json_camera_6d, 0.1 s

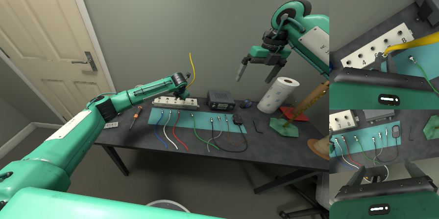R 374 -129 489, 0 72 69, 99 9 -9, 110. L 110 -84 777, 19 26 95, 69 64 -32, 14. Camera 597, 0 -72 -70
{"right": {"position": [0.374, -0.129, 0.489], "rotation": [0.124, -0.690, 0.714, 0.992, 0.085, -0.090], "gripper": 0.110}, "left": {"position": [0.110, -0.084, 0.777], "rotation": [0.694, -0.717, 0.061, 0.694, 0.644, -0.320], "gripper": 0.014}}

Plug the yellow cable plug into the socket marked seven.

{"right": {"position": [0.374, -0.129, 0.489], "rotation": [0.124, -0.690, 0.713, 0.992, 0.085, -0.090], "gripper": 0.110}, "left": {"position": [0.131, -0.092, 0.789], "rotation": [0.478, -0.865, 0.153, 0.854, 0.416, -0.311], "gripper": 0.000}}
